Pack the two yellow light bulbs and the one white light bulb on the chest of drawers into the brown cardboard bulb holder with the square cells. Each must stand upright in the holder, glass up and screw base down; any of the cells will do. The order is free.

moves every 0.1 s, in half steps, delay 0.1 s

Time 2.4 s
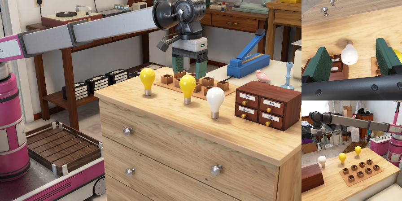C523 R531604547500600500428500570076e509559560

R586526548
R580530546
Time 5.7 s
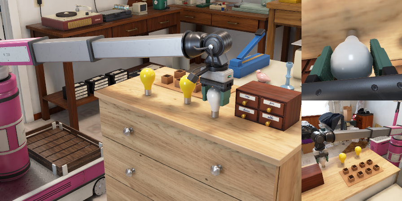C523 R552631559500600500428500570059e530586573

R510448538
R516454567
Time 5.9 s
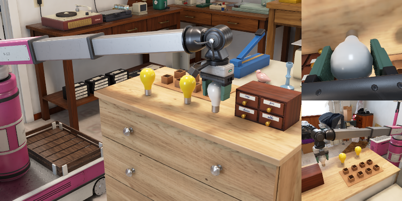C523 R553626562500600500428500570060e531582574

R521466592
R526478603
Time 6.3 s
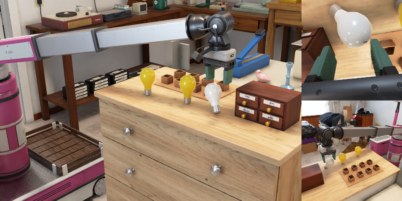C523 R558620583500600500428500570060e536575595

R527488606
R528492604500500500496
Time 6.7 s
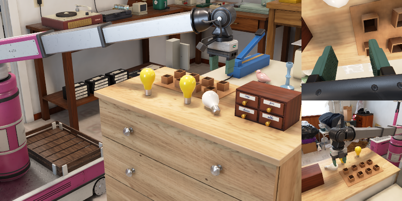C523 R563619602500600500428500570053e540574610

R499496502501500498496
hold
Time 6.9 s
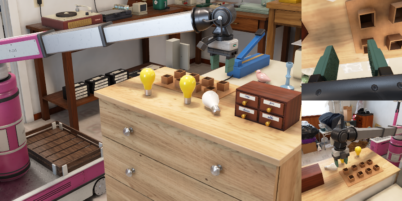C523 R563619603500600500428500570047e540574613

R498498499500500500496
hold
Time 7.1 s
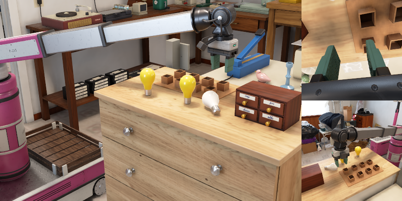C523 R564619603501600500428501570043e540574613

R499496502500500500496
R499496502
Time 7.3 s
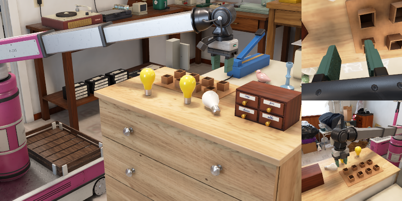C523 R563619603500600500428500570039e540574613

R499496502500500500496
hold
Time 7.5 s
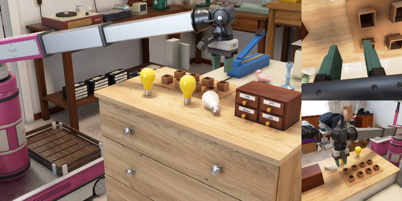C523 R563619603500600500428500570035e540574613

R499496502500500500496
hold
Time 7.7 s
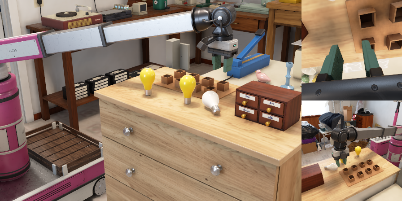C523 R563619603500600500428500570031e540574613

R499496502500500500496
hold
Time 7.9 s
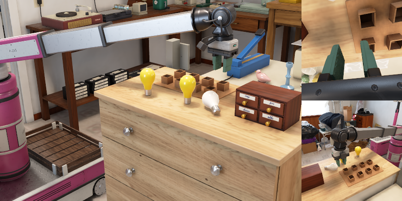C523 R563619603500600500428500570027e540574613

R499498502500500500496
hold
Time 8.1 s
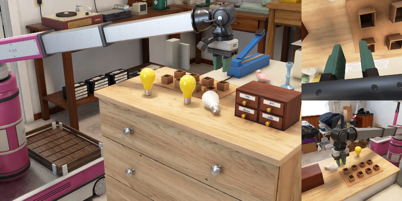C523 R563619603500600500428500570023e540574613

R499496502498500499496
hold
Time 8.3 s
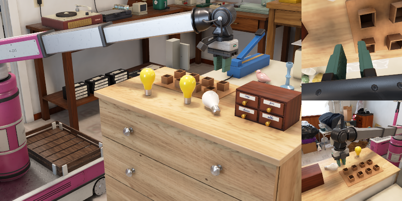C523 R563619603500600500428500570019e540574613

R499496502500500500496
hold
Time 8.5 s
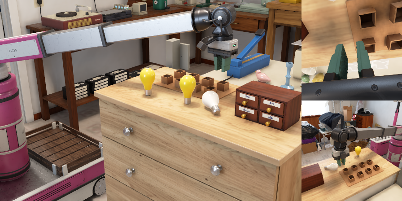C523 R563619603500600499428501570015e540574613

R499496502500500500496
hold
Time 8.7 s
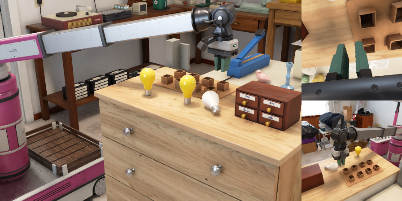C523 R564619603500600500428500570011e540574613

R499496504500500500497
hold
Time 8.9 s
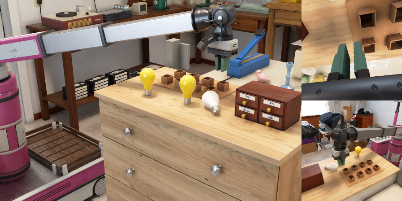C523 R564619603500600500428500570005e540574613

R496496501500500500494
R487494496
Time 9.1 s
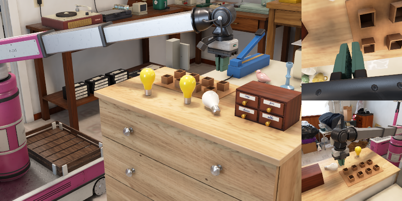C523 R563619603500600500428500570000e540574613

R471492492500500500540
R446488484500500500540
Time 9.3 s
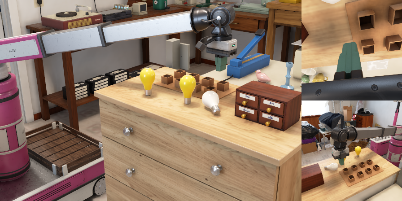C523 R562619602500600500428500570000e539574613

R426486476500500500540
R412486472500500500540
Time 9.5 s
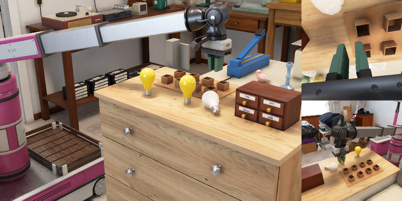C523 R555618600500600500428500570030e534573611

R407488469500500500536
R408492471
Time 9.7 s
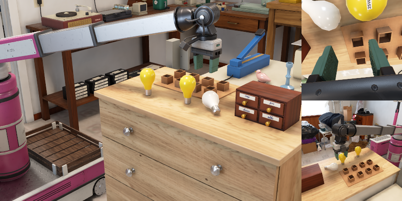C523 R543616596500600500428500570077e521572607

R420496474
R445504482
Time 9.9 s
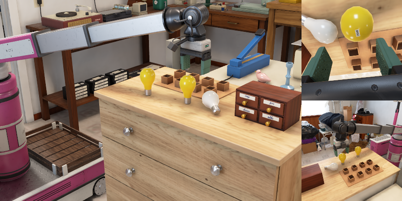C523 R536616593500600500428500570076e516572606

R469508491
hold
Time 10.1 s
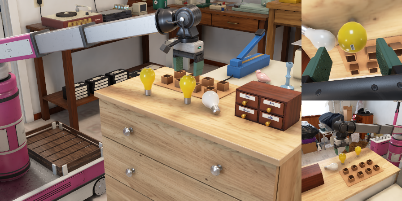C523 R531617592500600500428500570076e510573604

hold
hold
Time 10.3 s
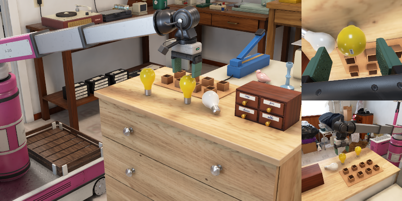C523 R531618591500600500428500570076e508574603

hold
R499496502
R499498502500500500496
R501506502
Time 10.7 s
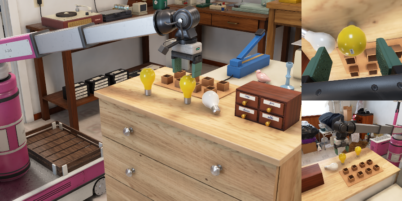C523 R531618591500600500428500570076e509574603

R505518506
R506538508500500500496
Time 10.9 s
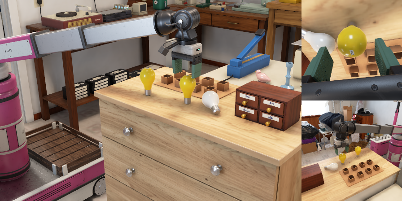C523 R531620591500600500428500570072e509576603

R505558506
R501560504500500500496
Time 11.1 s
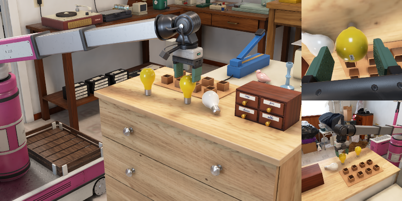C523 R532624592500600500428500570068e509578604

R499542502
R499522502500500500496
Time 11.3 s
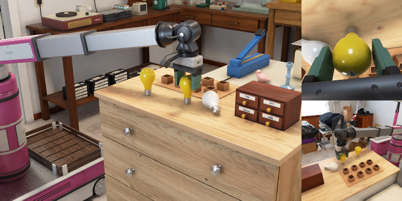C523 R532632592500600500428500570064e509586604

hold
R499498502500500500496
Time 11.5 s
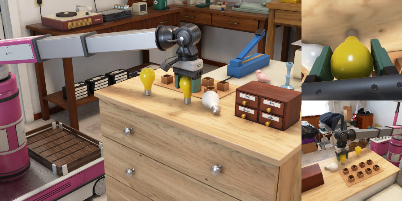C523 R532633592500600500428500570060e510587604

hold
R499496502500500500496
hold
R499496502498500499496
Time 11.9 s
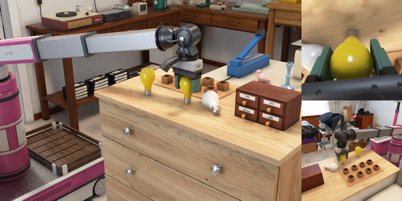C523 R532633592500600501428500570059e510588604

hold
hold
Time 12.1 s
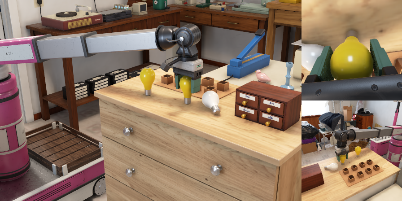C523 R532633592500600500428500570059e509588604

R499494502
R499482502
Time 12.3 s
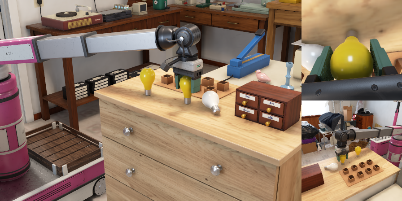C523 R532633592500600500428500570059e509588604

R500466506
R504452522
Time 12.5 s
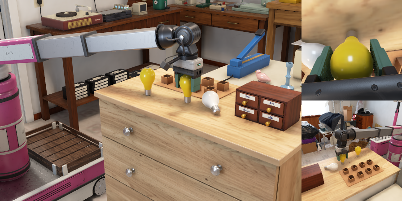C523 R532630592500600500428500570059e509585604

R508448544
R514454573
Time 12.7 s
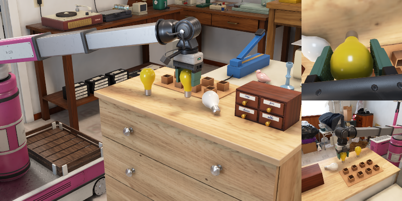C523 R532626595500600500428500570059e510582606

R517466599
R520478610
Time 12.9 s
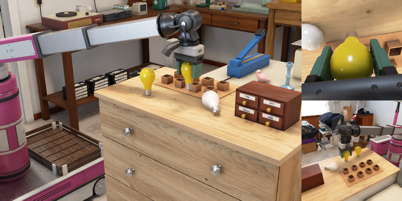C523 R534621606500600500428501570059e512577617

R521484613
R522488611502500501500
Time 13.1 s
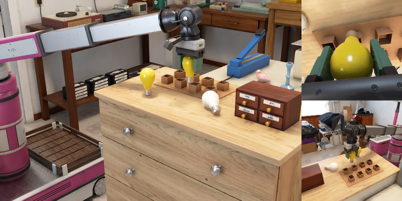C523 R536620615500600499428501570059e513576623

R522492611
R520496608
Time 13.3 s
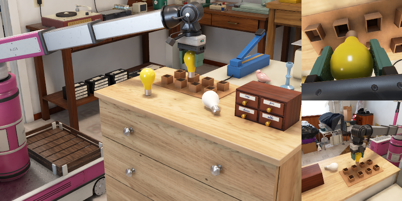C523 R539619629500600500428500570059e516575638

R517500599
R512504572
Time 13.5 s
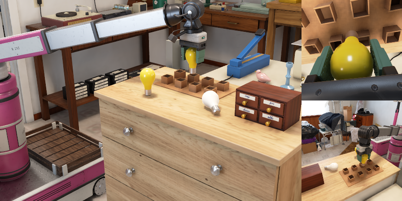C523 R541620640500600500428500570059e517576648

R509506546
R505504520
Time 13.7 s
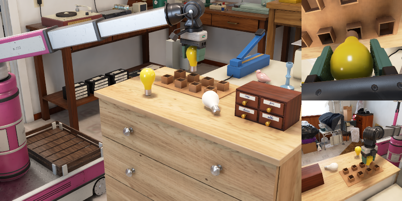C523 R542620644500600500428500570059e518576651

hold
hold
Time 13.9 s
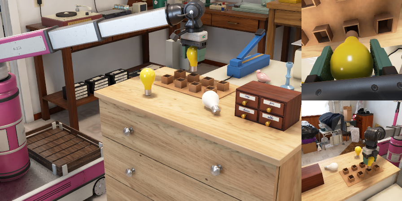C523 R542621646500600500428500570059e518577653

hold
R497502503
R497510503499500498500
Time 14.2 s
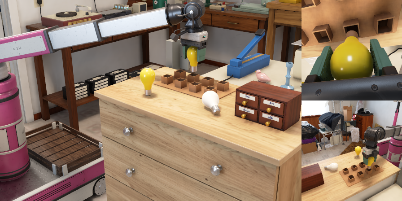C523 R542621646500600500428500570059e519577653

R499522504
R499530502
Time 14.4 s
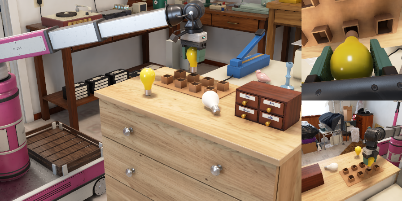C523 R542622646501600500428500570059e518578653

R499532502
R499530502
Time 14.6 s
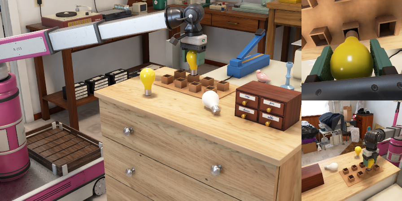C523 R542626646501600500428501570059e518581654

R499522502
R499514502500500500517
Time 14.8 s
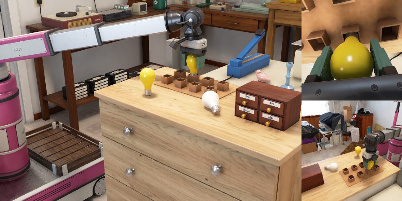C523 R542630646501600500428501570059e518586654

hold
hold
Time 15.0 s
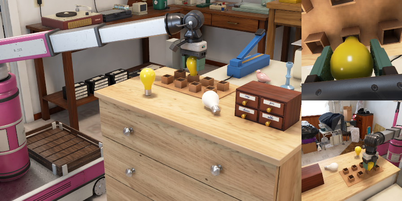C523 R542632646501600500428501570059e518587653

hold
hold
